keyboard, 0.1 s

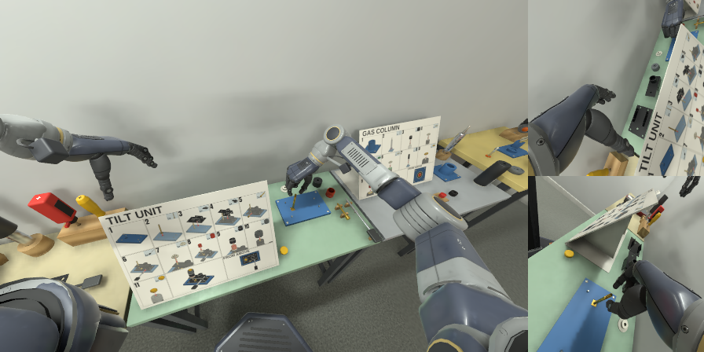R 120 512 416, -4 100 -5, -96 -5 -29, 14, tips 15 26 124, 15 67 126, 7 44 74, -10 40 66, -21 39 59. L -320 309 294, 0 100 0, -41 0 -91, 96, tips 15 12 123, 21 -106 124, 4 -106 125, -13 -107 122, -28 -104 102. Base. Head 4 46. Camera 634, 0 72 70, 100 0 0

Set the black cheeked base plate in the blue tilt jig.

R> r4 x1
